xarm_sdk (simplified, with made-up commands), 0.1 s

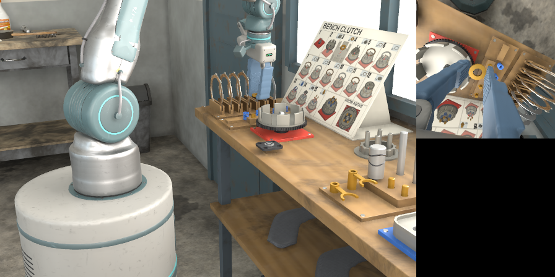R 520 134 98, 3 14 -99, 8 99 14, 32. Base. Camera -291 -1059 437, 46 83 -31, 87 -49 -3
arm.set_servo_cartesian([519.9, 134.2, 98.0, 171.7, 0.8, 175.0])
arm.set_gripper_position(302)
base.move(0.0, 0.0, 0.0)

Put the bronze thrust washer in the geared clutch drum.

arm.set_servo_cartesian([537.2, 85.8, 102.9, 172.3, 0.8, 181.5])
arm.set_gripper_position(3)
